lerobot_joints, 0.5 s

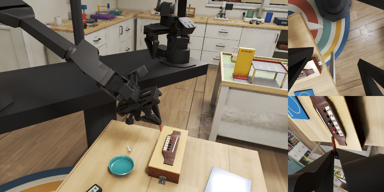R joints 37 37 82 47 28 -121, 506 -40 875, 28 65 -71, -75 -31 -58, 6. L joints 52 25 64 3 94 53, 342 96 1009, -7 1 -100, -2 100 2, 66. Camera 890 -382 1228, -71 53 -47, 58 81 4
{"right_j1.pos": 37.3, "right_j2.pos": 36.9, "right_j3.pos": 82.0, "right_j4.pos": 47.4, "right_j5.pos": 28.4, "right_j6.pos": -121.1, "right_grip.pos": 9, "left_j1.pos": 51.7, "left_j2.pos": 24.8, "left_j3.pos": 64.4, "left_j4.pos": 2.9, "left_j5.pos": 94.1, "left_j6.pos": 53.2, "left_grip.pos": 100}

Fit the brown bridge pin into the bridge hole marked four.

{"right_j1.pos": 35.3, "right_j2.pos": 42.8, "right_j3.pos": 80.1, "right_j4.pos": 79.4, "right_j5.pos": 27.1, "right_j6.pos": -109.6, "right_grip.pos": 2, "left_j1.pos": 51.7, "left_j2.pos": 24.8, "left_j3.pos": 64.4, "left_j4.pos": 2.9, "left_j5.pos": 94.1, "left_j6.pos": 53.2, "left_grip.pos": 100}
